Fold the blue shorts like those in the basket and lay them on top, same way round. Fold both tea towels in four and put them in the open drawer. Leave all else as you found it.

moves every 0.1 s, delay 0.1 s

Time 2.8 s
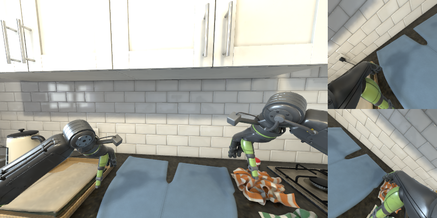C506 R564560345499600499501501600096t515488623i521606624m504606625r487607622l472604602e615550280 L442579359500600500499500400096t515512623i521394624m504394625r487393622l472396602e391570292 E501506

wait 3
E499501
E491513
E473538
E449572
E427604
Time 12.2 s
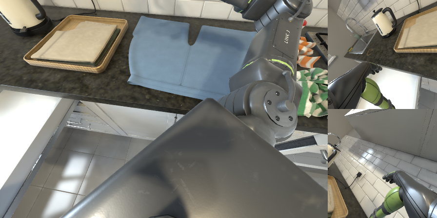C562 R474537399456564562463424553096t515488623i521606624m504606625r487607622l472604602e578542341 L371559293500600500565500424096t515512623i521394624m504394625r487393622l472396602e377549209 E460562

hold
hold
hold
hold
E500488
E500465
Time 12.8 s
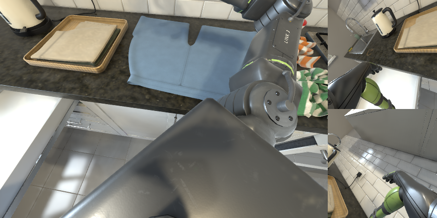C562 R474537399456564562463424553096t515488623i521606624m504606625r487607622l472604602e577542341 L371559293500600500565500424096t515512623i521394624m504394625r487393622l472396602e376549210 E460562

E500440
E500431
E500444
hold
hold
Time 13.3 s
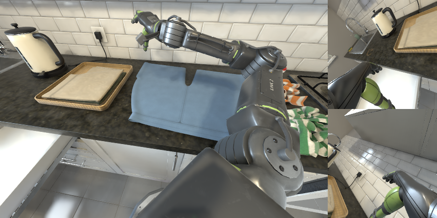C546 R474542396456564562463424553096t515488623i521606624m504606625r487607622l472604602e577547337 L371564290500600500565500424096t515512623i521394624m504394625r487393622l472396602e376555206 E460546

hold
hold
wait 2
Rt500501500i500499500m500499500r500499500l500499500 L502499500500501500500t500499500i500501500m500501500r500501500l500501500
R500501501498500499500t500512501i500488501m500488500r500488500l500491505 L509498505500504500500t500489501i500512501m500512500r500512500l500509505
R500503504496501498500t500512501i500486501l500492504 L516497511500508500500t500488501i500514501r500512500l500508504
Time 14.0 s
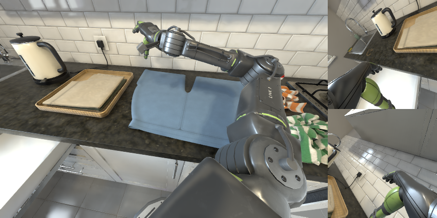C544 R474543396456565562463424553096t515489623i521604625m504605625r487606622l472603603e578548337 L372565290500600499564499423096t515511623i521396625m504395625r488394622l472397603e376555206 E460544

R500503506496501497500t500514501i500487500m500488500r500489500 L520497514500510500500t500486501i500513500m500512500r500512500
R500503506496501497500t500513500i500488500m500488500r500488500l501489503 L521497514500511500500t500487500i500512500m500512500r500512500l501511503
R500504506496502497500t500512500i500488500m500488500r500488500l500487502 L522497514501511500500t500488500i500512500m500512500r500512500l500513502
R499505506496502497500t500510500i500495500m500488500r500488500l500494501 L522497514501511500500t500490500i500505500m500512500r500512500l500506501
R499505506495501497500t500504500i500495500m500495500r500495500 L524498514500512500500t500496500i500505500m500505500r500505500
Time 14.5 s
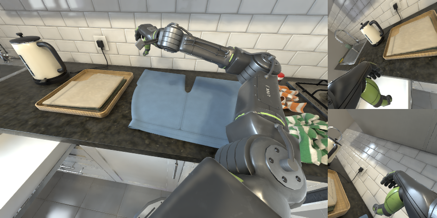C544 R474546400461572557460431560057t515511624i521582625m504584625r488584622l473583610e575546338 L383563298500600500548500412057t515490624i521418625m504416625r488416622l473417610e377555213 E460544

R500505507494501496500t500503500m500496500r500496500l500498499 L525498515500512500500t500497500m500504500r500504500l500502499
R500506508494501496500m500499500 L526498515500513500500i500502500m500501500
R499506508495502497500t500510499i500495499m500496499 L528498515500514500500t500491499i500505499m500504499r500501500
R499506508495502497500t500502500i500498500m500499500 L529498515501514500500t500498500i500502500m500501500
R499507508494502496500t500499500i500501500 L530498515501515500500t500501500i500499500
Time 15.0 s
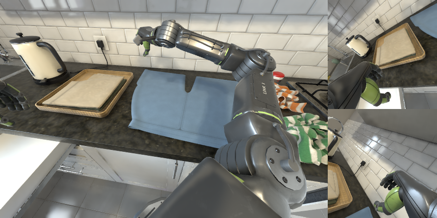C545 R473551405468581549457441569042t515519624i521576625m504577625r488579622l473581609e570544340 L399563308500600500521500402043t515481624i521424625m504423625r488421622l473419609e381555225 E460544

R499508508493502495500 L531498514500516499500e508498517
R499508508493501495500 L532498513500516499500
R499508509493501496500 L533498512501516500500
R499509510493502496500 L533499511501517500500
R499511510493502495500 L534499509500517500500
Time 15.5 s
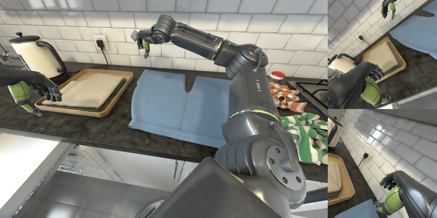C545 R473556409476589539455454577047t515516624i521578625m504578625r488579622l473581609e565542342 L415562316500600500493500400048t515485624i521421625m504422625r488421622l473419609e384554233 E460544

R498510509493502495500e484493504 L534499508500517500500
R499510509493502496500 L534500506501517500500
R499510509494502497500 L534502505500517500500
R499511509494502496500 L534504504500517500500
R499510509494502496500 L533505505500516499500
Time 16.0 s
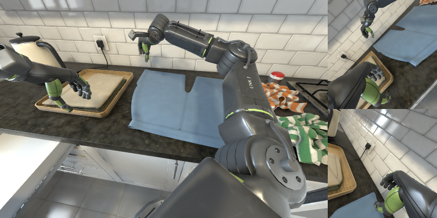C545 R473564415486595526455470584047t515516624i521578625m504578625r488579622l473581609e556540344 L436564321499600500458500409048t515485624i521421625m504422625r488421622l473419609e392555245 E460544

R499511509494502497500 L532507504500515499500
R499511509494502497500 L531509503501515500500
R499510508494502497500 L530510502501515500500
R499510507494501497500 L529511502500514500500
R500510507495501497500 L527511501500513500500
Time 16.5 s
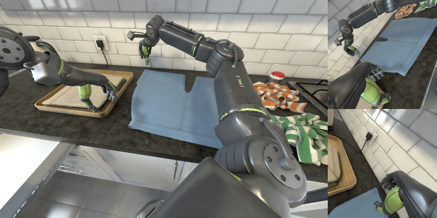C545 R473570420492598515456482588047t515516624i521578625m504578625r488579622l473581609e548540345 L452568323500600500436500423048t515485624i521421625m504422625r488421622l473419609e397558252 E460544

R500509507496502497500 L526511501500512500500
R500509506496502497500 L525511500500512500500
R499508505495501498500 L525511499500512499500
R499508505495501498500 L523511499500511499500
R499508505496501498500 L522510498500510500500
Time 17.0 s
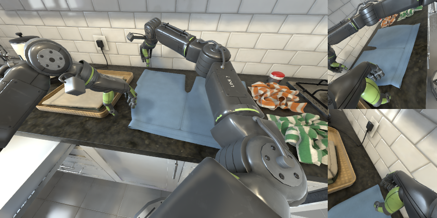C545 R473576424497600505458494590047t515516624i521578625m504578625r488579622l473581609e537542346 L467576324500600500419500442048t515485624i521421625m504422625r488421622l473419609e406563259 E460544

R500508505496501498500 L521510498501510500500e511503508
R500507504497501498500 L520509497501509500500e508499506
R500504501 L511505497500505500500e504498503
R500500499500500499500 L504500498e501497501
Le501498501
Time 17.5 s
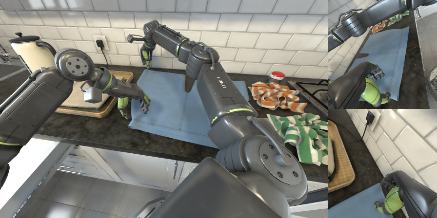C545 R473580426500600500458500591047t515516624i521578625m504578625r488579622l473581609e531543345 L475580323500600500412500452048t515485624i521421625m504422625r488421622l473419609e409563262 E460544

R500498498500500500500
hold
R500502499 L500503499
R500505499 L500506499e498498499
R499507499 L500508498e497499498
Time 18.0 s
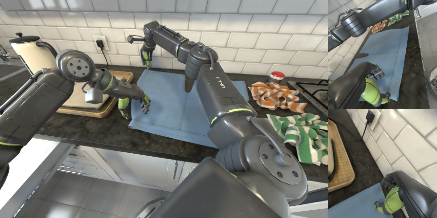C545 R473581426500600500458500591047t515516624i521578625m504578625r488579622l473581609e530543346 L475581324500600500412500452048t515485624i521421625m504422625r488421622l473419609e409563262 E460544

R500508499 L500509498e497499498
R500510499 L500510499
R500511500 L500510499
R499510500 L501510498
R499509499 L500510498
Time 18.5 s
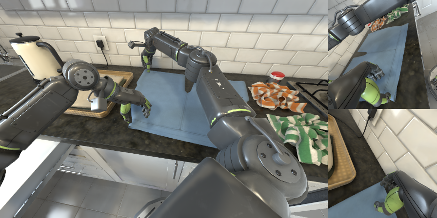C545 R472587427500600500458500591047t515516624i521578625m504578625r488579622l473581609e531546346 L475587324500600500412500452048t515485624i521421625m504422625r488421622l473419609e408564260 E460544

R500507498 L500509498
R500505499 L501506499
R500502499 L501503499
hold
hold
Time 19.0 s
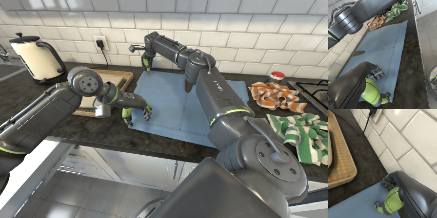C545 R472591428500600500458500591047t515516624i521578625m504578625r488579622l473581609e530548346 L476591324500600500412500452048t515485624i521421625m504422625r488421622l473419609e408567260 E460544

hold
hold
R500499498
L499498497
hold
L500498498
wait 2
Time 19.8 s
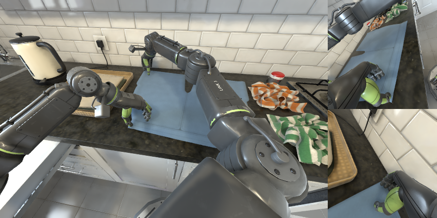C545 R472591428500600500458500591047t515516624i521578625m504578625r488579622l473581609e531548346 L476590323500600500412500452048t515485624i521421625m504422625r488421622l473419609e407567260 E460544

R500500498 L500501499
R500502498 L500502499
R500502498 L500502498
hold
hold
hold
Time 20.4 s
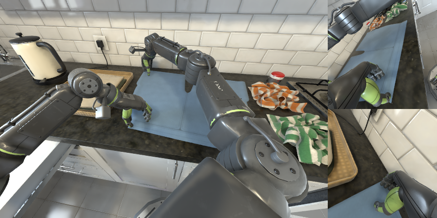C545 R472592428500600500458500591047t515516624i521578625m504578625r488579622l473581609e531549346 L476591323500600500412500452048t515485624i521421625m504422625r488421622l473419609e407567259 E460544

hold
R500501498 L500501499
R500503498 L500504499
hold
Rt500499500 Lm500499500
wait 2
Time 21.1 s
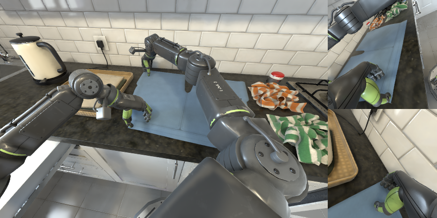C545 R472593428500600500458500591047t515516624i521578625m504578625r488579622l473581609e531549347 L476592323500600500412500452048t515485624i521422625m504422625r488421622l473419609e407568260 E460544

Rt500504500i500495500m500495500r500495500l500495500 Lt500495500i500505500m500505500r500505500l500505500
L499501499
Rt500504500i500495500m500495500r500495500l500495500 Lr500505500l500505500
R500500499t500505500i500496500m500495500r500495500l500495500 Lt500496500i500505500m500505500r500505500l500505500
Ri500496500m500495500r500495500l500495500 Lt500496500m500505500r500505500l500505500
Rt501500500i500496500m500495500r500495500l500495500 Lt500496500i500505500m500505500r500505500l500505500
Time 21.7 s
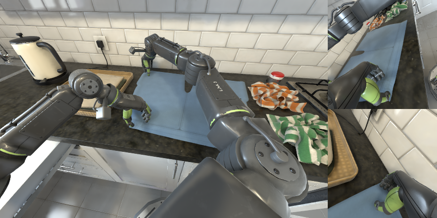C545 R472593428500600500458500591038t515518624i521572625m504571625r488572622l473573609e530549347 L475592324500600500412500452039t515481624i521425625m504428625r488428622l473427609e407568260 E460544

Rt500499500i500496500m500495500r500495500l500495500 Lt500495500i500505500m500505500r500505500l500505500
Ri500496500m500495500r500495500l500495500 Lt500495500i500505500m500505500r500505500l500505500
Ri500496500m500495500r500495500l500495500 L499501498t500495500i500506500m500505500r500505500l500505500
Ri500496500m500495500r500494500l500495500 Lt500495500i500507500m500505500r500505500l500505500
Ri500496500m500495500r500494500l500495500 Lt500495500i500507500m500506500r500505500l500505500
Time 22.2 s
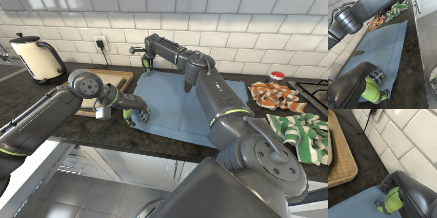C545 R472593428500600500458500591032t515517624i521565625m504564625r488564622l473565609e530549347 L476592324500600500412501452029t515475625i521428626m504435626r488436622l473435609e407568260 E460544

Ri500495500m500495500r500494500l500495500 Lt500494500i500508499m500506500r500505500l500505500
Ri500495500m500495500r500494500l500495500 Lt500494500i500509499m500506500r500505500l500505500
Rt500501500i500495500m500495500r500494500l500495500 Lt500494499i500508499m500506499r500505500l500505500
Ri500495500m500494500r500494500l500495500 Lt500494499i500507499m500507499r500506500l500505500
Ri500495500m500494500r500494500l500495500 Lt501494500i500507500r500506500l500505500
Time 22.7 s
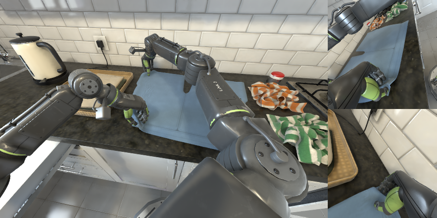C545 R472593428500600500458500591025t515517625i521558625m504556626r488554622l472557609e530549347 L475592324501600500412501452013t515468624i521437626m504442626r488444622l472443609e407568260 E460544

Ri500495500m500494500r500494499l500495500 Lm500506499r500506500l500505500
Ri500495500m500494500l500495500 Lt500495500i500507499m500506499r500506500l500505500
Ri500495500m500495500l500496500 Lt500494500i500509499m500506500l500504500
Ri500495499r500499500 Lt500493499m500506499
Rt500513499m500498499 Lt500492499i500508499m500502499
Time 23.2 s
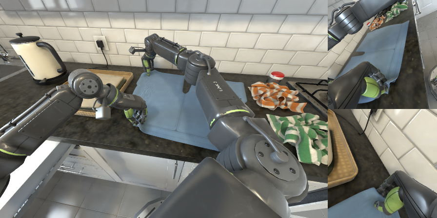C545 R472593428500600500458500591017t515517625i521551626m504547626r487547621l472550609e530549347 L476592324501600500412501452003t515464625i521444626m504448627r487452622l472450609e407568260 E460544

Rt501528494i499490496m500495497 Lt500496499i500509498
Rt503539488i498485493m501492495 Lt501488497i500507498m501506498
Rt504536485i498483491m501492495 Lt503475490i499514494m501510496
Rt504534486i498484492 Lt505463482i498519491m502513494
Lt505460480i497521490m502514493
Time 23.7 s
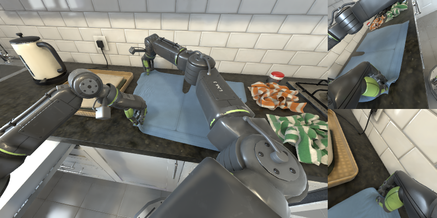C545 R472593428500600500458500591001t516529623i521545624m505546625r487547621l472549609e530549347 L475592324500600501412501452000t515462625i522447626m504448627r487453622l472451609e407568260 E460544

Rt504535486i498483491
R500500499t504535485
R500499499
R502494498 L501499497499501500500
R503488498501499501500 L501497497499502500500
R504483497 L501494497500502500500
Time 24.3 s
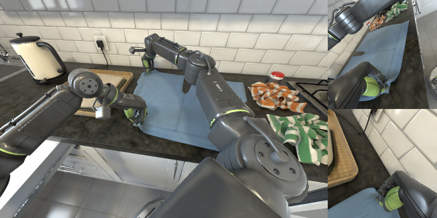C545 R472592427500600500458500591001t516530624i520546624m505547625r487547622l472549609e531549347 L475591324500600500412500453000t516462625i522447626m509448627r487453622l472451609e408568260 E460544

R505481496500499501500e504489499 L502492497500502500500
R506480496500499501500e504489499 L502491498500502500500
R506480496501499501500 L502491498500502500500
R507481496501499501500 L502491498500502500500
R509480496501499502500 L502491499500502500500
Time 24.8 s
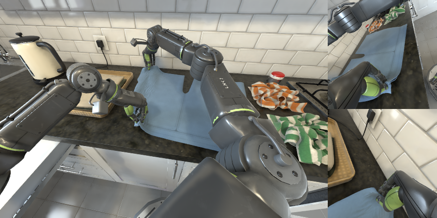C545 R475582426498600501456498590001t516530624i520546624m505547625r487547622l472549609e537543346 L477587323500600500410500457000t516461625i522447626m509447627r488453622l472451609e409565261 E460544

R509479495500498502500 L502490498500503500500e503491503
R510478495500498501500 L503490497500503500500e501487502
R510478495501498502500 L503490498501503500500e502486503
R512479494501498503500 L503490498500503500500e503487503
R514478494501498503500 L505489498500504500500e504489503
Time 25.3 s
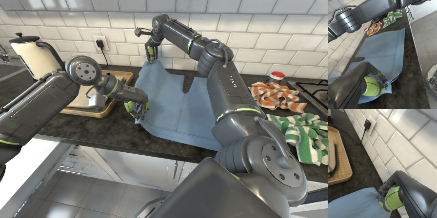C545 R480572425495600501454496589001t516530624i520546624m505547625r487547622l472549609e542541345 L478583323500600500408500461000t516461625i522447626m509447627r488453622l472451609e409560262 E460544

R515480494501498503500 L505490497500504500500e504490503
R515480494501497503500 L504491497500504500500e505489503
R514481494502497503500 L504491498500504500500e504489502
R515483493501498503500 L505492497500504500500e504488502
R515483493501498503500 L505491497500504500500e504489501
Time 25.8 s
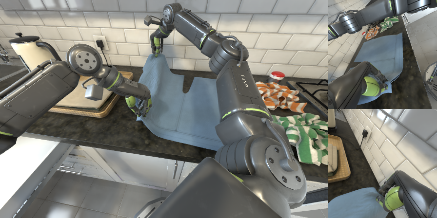C545 R488562423488599504450491586001t516530624i520546624m505547625r487547622l472549609e551539344 L480578323500600500405500468000t516461625i522447626m509447628r488453622l472451609e411554263 E460544

R515484494501498503500 L505492497500503500500e504490501
R515487494501498503500 L505494497500503500500e504491501
R514487495501498503500 L504492498501503500500e504491502
R513489495501498502500 L504494497500503500500e504494502
R512489495501499502500 L504495497e504491501
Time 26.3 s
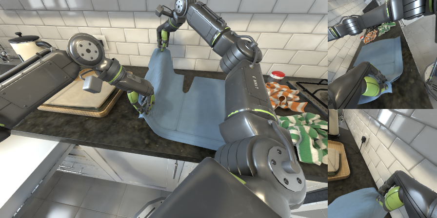C545 R496554420482598505448487584001t516531624i520546624m505547625r487547622l472549609e560538342 L483575322500600500403500474000t516461625i522447626m509447628r488453622l472451609e412548264 E460544

R512491494500499502500 L503496498500502500500e504492501
R507493496500499501500 L502496498e503496501
R502496498
hold
hold
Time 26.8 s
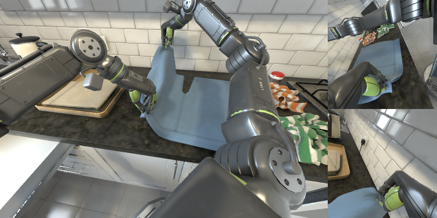C545 R500551419480598505447485583001t516531624i520546624m505547625r487547622l472549609e564539341 L484573322500600500403500477000t516461625i522447626m509447628r488453622l472451609e413545264 E460544

hold
hold
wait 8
B499499500
B493495500
B483488500
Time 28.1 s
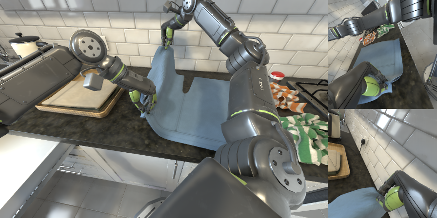C545 R500551419480598505447485583001t516531624i520546624m505547625r487547622l472549609e564539341 L484573322500600500403500477000t516461625i522447626m509447628r488453622l472451609e413545264 E460544

B472480500
B463473500
B456468499
B452466499
B451466500
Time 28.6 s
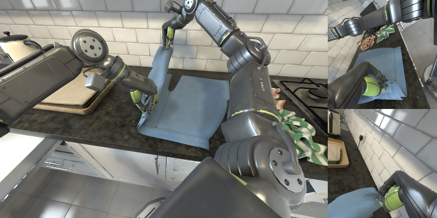C545 R501551419480598505447485583001t516531624i520546624m505547625r487547622l472549609e562539341 L485573321500600500403500477000t516461625i522447626m509447628r488453622l472451609e411545264 E460544

B453467500
B458470500
B465475500
B474481500
B485488500
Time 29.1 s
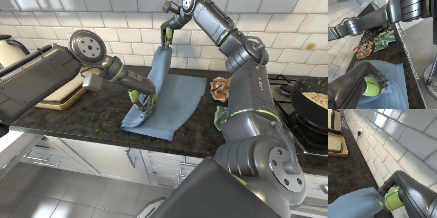C545 R499551419480598505447485583001t516531624i520546624m505547625r487547622l472549609e560539342 L484573322500600500403500477000t516461625i522447626m509447628r488453622l472451609e410545264 E460544

hold
R496499500
hold
hold
hold
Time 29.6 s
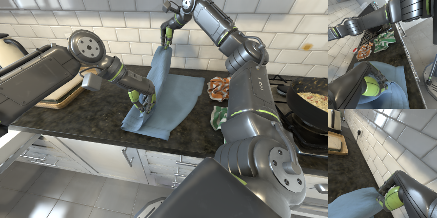C545 R500551419480598505447485583001t516531624i520546624m505547625r487547622l472549609e564539341 L484573322501600500403500477000t516461625i522447626m509447628r488453622l472451609e414545263 E460544

hold
hold
hold
hold
hold
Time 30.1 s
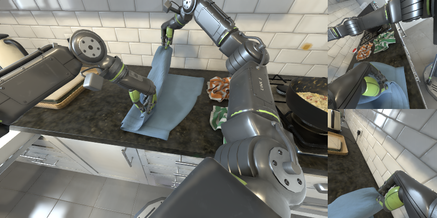C545 R500551419480598505447485583001t516531624i520546624m505547625r487547622l472549609e564539341 L484573322500600500403500477000t516461625i522447626m509447628r488453622l472451609e413545264 E460544

hold
E498501
E489504
E479508
E479508
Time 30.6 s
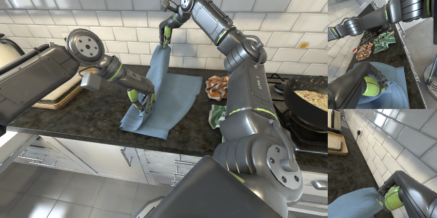C545 R496551419480598504445485582001t516531624i520546624m505547625r487547622l472549609e561539342 L482573321500600500403500474000t516461625i522447626m509447628r488453622l472451609e412545262 E459545

hold
hold
hold
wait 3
R501498498
R506500497501499501500 L502500498500501500500
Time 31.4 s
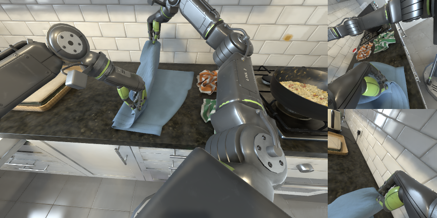C546 R484551418479598503440485578001t516531624i520546624m505547625r487547622l472549609e554538346 L476573320500600500405500468000t516461625i522447626m509447628r488453622l472451609e411545256 E455546

R512502496501498502500 L503501497500501501500e502495500
R515504495501498502500 L504502496500501501500e502492500
R516504495501498502500 L504501496500502501500e504492502
R516504495501497502500 L503502497500502501500e504494502
R516505495502497503500 L503502497500502501500e504495502
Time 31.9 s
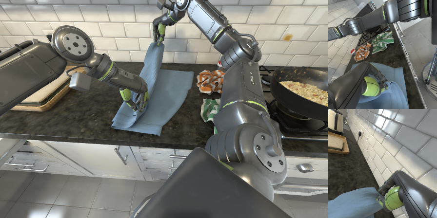C546 R491553417476597504438481576001t516531624i520546624m505547625r487547622l472549609e561541345 L478574319499600500404498471000t516461625i522447626m509447628r488453622l472451609e411542256 E455546

R517506495502497503500 L504503496500502501500e504493501
R518507495501497503500 L505503496500502501500e504493501
R519507495501497503500 L504503496500502501500e505495503
R519508495502497503500 L504503497500502502500e506495503
R520510495502496503500 L505504496499502502500e507494503
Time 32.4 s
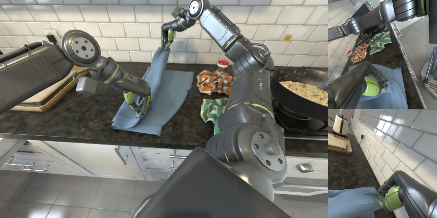C546 R500557415470595505435475572001t516531624i520546624m505547625r487547622l472549609e571547341 L480576318496600499403496475000t516461625i522447626m509447628r488453622l472451609e412539256 E455546

R521510495502496503500 L505504496499502501500e506495503
R521510495502496504500 L504505497500502501500e505498503
R520511495502496504500 L505504497500503501500
R521512495502497504500 L505505496500503502500
R520512495502497503500 L505505497500503503500
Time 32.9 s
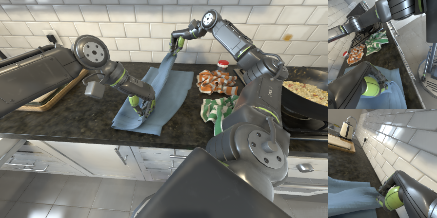C546 R511564413463593507432468566001t516531624i520547624m505547625r487547622l472549609e581552335 L483579318494600499402493479000t516461625i522447626m509447628r488453622l472451609e414537257 E455546

R519513495502497503500 L505505497500503503500
R519514495502498504500 L505505497499502502500
R518514496502498504500 L505505497499502502500
R517513496501497503500 L504504497500503502500
R516512496501497503500 L503504497500503502500
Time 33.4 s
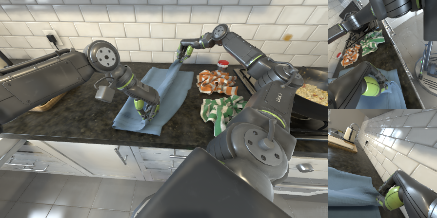C546 R521572412456590508431461561001t516531624i521547624m505547625r487547622l472549609e589555329 L485583317489599498402488484000t516461625i522447626m509447628r488453622l472451609e417537260 E455546

R515513497502498503500 L503505497500502502500
R513513497502498503500 L504505497500502502500
R512512497501498502500 L504504497500502502500
R512511497501499502500 L503503498500502502500
R512511497502499502500 L502503498499502502500
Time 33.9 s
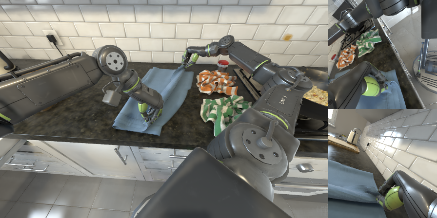C546 R528580410451587508431456557001t516531624i521547625m505547625r487547622l472549609e593557325 L487586316485599499402485488000t516461625i522447626m509447628r488453622l472451609e420538261 E455546

R510510498502498502500 L502504498
R509509498501498502500 L503504497500501501500
R506505498
R503500499
hold
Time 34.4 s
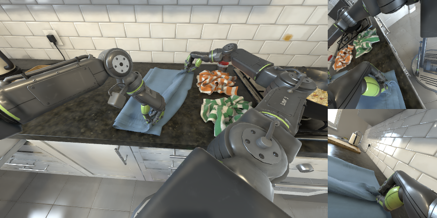C546 R533585410448585508431452555001t516531624i521547625m505547626r487547622l472549609e595557323 L488587316483599499402483491000t516461625i522447626m509447628r488453622l472451609e422539262 E455546

hold
Rt502532486 Lt504463480m496514492
Rt501522492i499493497m499500498r499508501l498507501 Lt502476488i498508496m495506495r499492501l498493501
Rt499501499i501514501m498517500r499520502l498519502 Lt500504498i500490499m495489498r499478501l498479502
Rt498484501i501529501m499531502r499528500l500526501 Lt500524500i499479500m497476499r498468501l500471500
Rt498478502i501530500m500525501r500520500l502524499 Lt500528500i500477499r500479500
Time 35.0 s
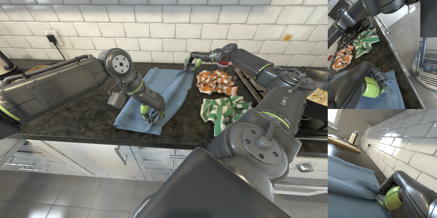C546 R533585410448585509431452555007t516534623i521554626m504557625r486561623l470562611e595557323 L488587316483598499402483491005t515461623i521442626m504441626r486438623l470437611e421539262 E455546

Rt499482501i500521499m500513499r502509499 Li499482499m500485499r502492498
Rt500493500i500507499m500505498r501507499l501507498 Lt500508499i500492499m500494499r502496498l501495499
Rt500499500m500503499 Lt500501500i500498500
Lr500497500l501498500
Rr500501500 L500499499500501500500
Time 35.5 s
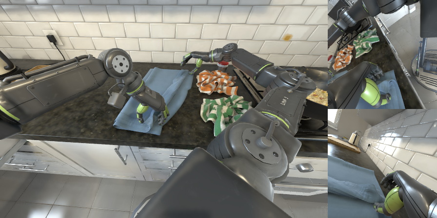C546 R533585410448585509431453555051t515514625i521580625m504579625r487580622l472582609e595557323 L488587316483598498402483491050t515486624i521421625m504421625r488420621l472418609e421539262 E455546

hold
L500499499500500500500
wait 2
R501498499
R505496499 L505496498500500498500
R508493500 L509493497501500497500
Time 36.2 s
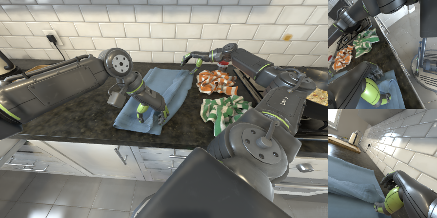C546 R533585410448585508431453555051t515514625i521580625m504579625r487580622l472582609e595557323 L488587316483599498402483491050t515486624i521421625m504421625r488420622l472418609e422539262 E455546

R507491499499501499500 L508491497501500497500
R505489499499503497500 L505490497500499497500
R504488498498504496500 L503489497500498497500e501494499
R503486498497505495500 L503488497501498497500
R502484498497505494500 L503487498501498497500
